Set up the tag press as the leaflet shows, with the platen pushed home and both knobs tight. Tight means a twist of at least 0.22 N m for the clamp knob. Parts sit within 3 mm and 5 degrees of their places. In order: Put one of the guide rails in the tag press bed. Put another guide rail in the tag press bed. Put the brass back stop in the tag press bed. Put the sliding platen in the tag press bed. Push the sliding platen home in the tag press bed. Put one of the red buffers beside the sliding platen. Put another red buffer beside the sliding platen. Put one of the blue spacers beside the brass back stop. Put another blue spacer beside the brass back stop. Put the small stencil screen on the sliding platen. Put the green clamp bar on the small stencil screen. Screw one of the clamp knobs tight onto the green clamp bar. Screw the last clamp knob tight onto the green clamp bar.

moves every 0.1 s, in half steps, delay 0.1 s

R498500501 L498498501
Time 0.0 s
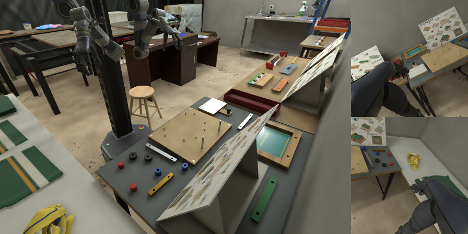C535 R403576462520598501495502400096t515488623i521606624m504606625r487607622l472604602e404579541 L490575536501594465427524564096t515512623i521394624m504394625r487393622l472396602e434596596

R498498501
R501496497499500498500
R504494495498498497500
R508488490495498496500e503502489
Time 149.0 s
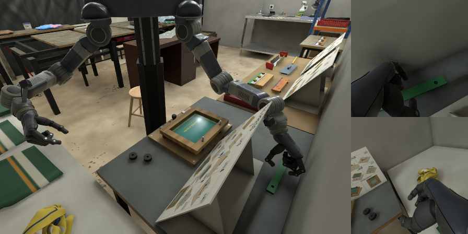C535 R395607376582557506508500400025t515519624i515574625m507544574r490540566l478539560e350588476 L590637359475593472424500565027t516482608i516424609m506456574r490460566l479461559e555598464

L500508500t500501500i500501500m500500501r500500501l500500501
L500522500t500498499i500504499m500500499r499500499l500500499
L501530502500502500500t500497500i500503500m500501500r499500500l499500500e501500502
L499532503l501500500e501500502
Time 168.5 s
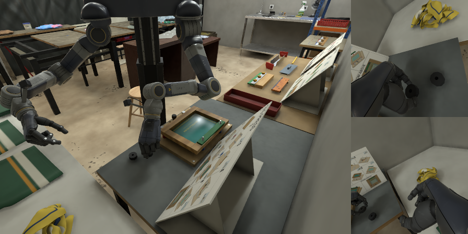C535 R395607376582557506508500400025t515519624i515574625m507544574r490540566l478539560e350588476 L470631380500600500512500599016t515476624i515435626m507456566r491460559l479460553e537600451

L586468517500468500500m500499497l500499499e528504522
L589476518502466499500
L589478518502466499500r499499499l500499499
L589478518500466500500
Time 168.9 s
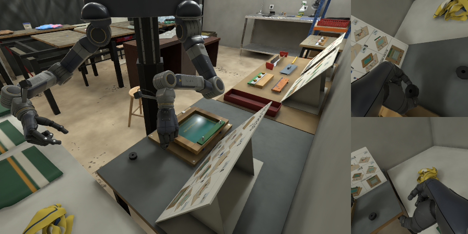C535 R395607376582557506508500400025t515519624i515574625m507544574r490540566l478539560e350589476 L487623383500600500490500599016t515476624i515435626m507455563r491459557l479459552e542601456

L589478518500466500500
L589478518502466499500r500498499e520500521
L587478519502466499500e520498516
L583478516502466499500e517498515
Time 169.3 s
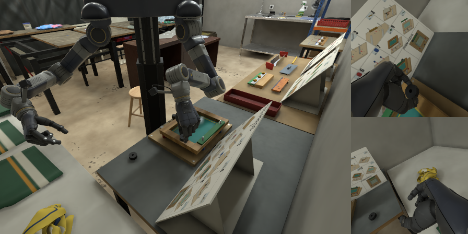C535 R395607376582557506508500400025t515519624i515574625m507544574r490540566l478539560e350588476 L506618387499600500464500593016t515476624i515435626m507455563r490458556l478459551e546603462

L576482516500470500500e513498513
L555494513499480498500
L533506508502488499500
L514506503502494499500
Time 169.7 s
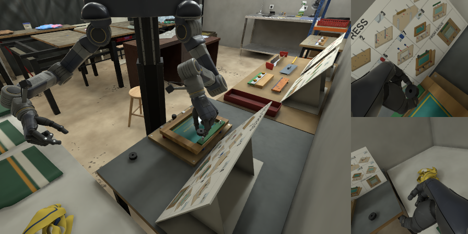C535 R395607376582557506508500400025t515519624i515574625m507544574r490540566l478539560e350589476 L522615390499600500446500584016t515476624i515435626m507455563r490457556l478459551e549603467

hold
hold
hold
L501500502
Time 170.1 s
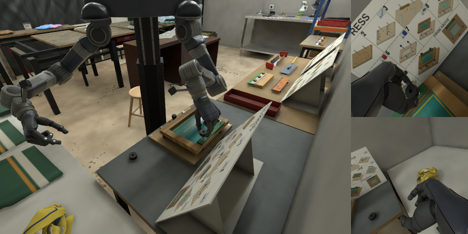C535 R395607376582557506508500400025t515519624i515574625m507544574r490540566l478539560e350589476 L524616390500600501443499582016t515476624i515435626m507455563r490457556l478459551e549603467

L502504499497500499500
L500508496496500498500
L499510498
L500510500
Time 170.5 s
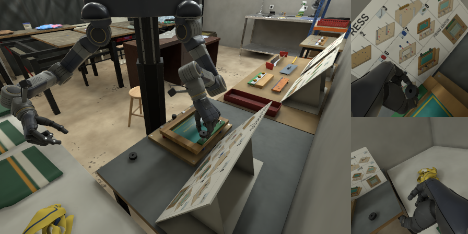C535 R395607376582557506508500400025t515519624i515574625m507544574r490540566l478539560e350589476 L524617389501600499443501582016t515476624i515435626m507455563r490457556l478459551e548604468

L501510502
L502510503
L502510503
L501508502
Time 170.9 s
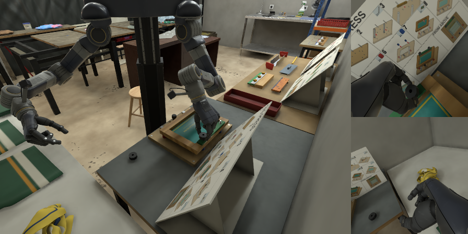C535 R395607376582557506508500400025t515519624i515574625m507544574r490540566l478539560e350589476 L524620389501600499443501582016t515476624i515435626m507455563r490457556l478459551e548605469

hold
hold
L501502502t502486497i502514496
L498502508501500502500t501493499i501507499
L492502514t500501500i500499500
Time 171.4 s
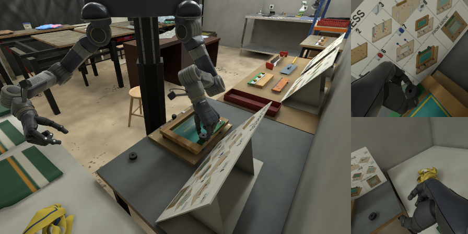C535 R395607376582557506508500400025t515519624i515574625m507544574r490540566l478539560e350589476 L524620389501600499443501582016t515476624i515434626m507455563r490457556l478459551e548605470

L479504515501500502500t500502500i500499500
L467504516t500505500i500500499
L463502521t500506500i501502499
L465502527t500509500i502499499m500501503r500502502l500501502
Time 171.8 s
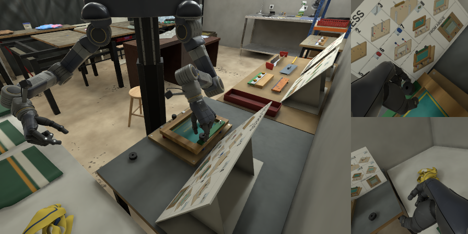C535 R395607376582557506508500400025t515519624i515574625m507544574r490540566l478539560e350589476 L520620391500600499443501582025t515478624i513422626m507455563r490457556l478459551e546606470

L475502535t500515500i502494498m500501507r500501504l500501503e494506509
L485502540t500511500m500502507r500503505l501503504e496508517
L502502541t500506500i499498499m499500506r500501506l501501505
L514502538i498503500m499500505
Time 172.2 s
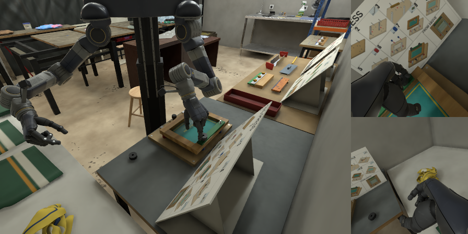C535 R394607376582557506508500400025t515519624i515574625m507544574r490540566l478539560e350589476 L514620397500600499444501583043t515492624i519409625m507457570r490459560l479461555e544608471

L528500530i495506500r500500504l500500503
L539500521i492509500
L547502508i489507500r500500502l500500502
L547504492i491497500
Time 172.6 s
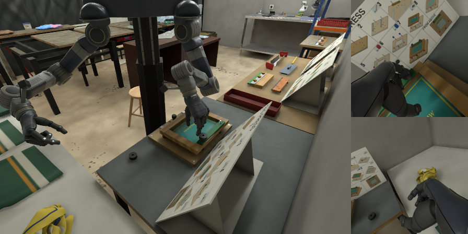C535 R394607376582557506508500400025t515519624i515574625m507544574r490540566l478539560e350589477 L517620401500600499446501584036t515492624i519424625m506457574r490460565l479461558e543610478

L532504475i494490500m500500501r500500501
L513504468i497486500
L494502468i498487500
L481500474i499491500
